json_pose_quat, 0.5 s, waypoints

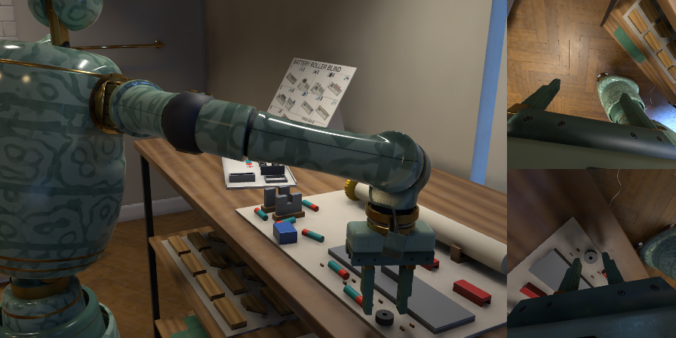R 64 -798 39, 0 0 -100, -60 80 0, 38. L 361 381 128, 0 0 -100, 0 -100 0, 110. Base. Camera -563 -1023 442, 77 56 -30, 58 -81 -1
{"right": {"position": [0.064, -0.798, 0.039], "rotation": [0.001, -0.318, 0.948, 0.000], "gripper": 0.038}, "left": {"position": [0.361, 0.381, 0.128], "rotation": [0.000, -1.000, 0.000, 0.000], "gripper": 0.110}, "base": [0.000, 0.000, 0.000]}

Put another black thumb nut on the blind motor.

{"right": {"position": [0.065, -0.799, 0.021], "rotation": [0.000, -0.318, 0.948, -0.001]}}
